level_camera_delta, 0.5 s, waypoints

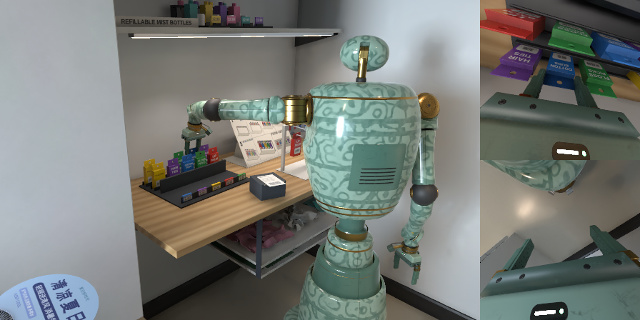R 746 1032 1431, 0 100 0, -27 0 96, 110. L -228 571 1756, -13 98 13, -69 0 -72, 55. Base. Camera 1500, 0 33 94, 100 -1 0

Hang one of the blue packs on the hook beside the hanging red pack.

R500500500 L501422500500500500490 B500500500
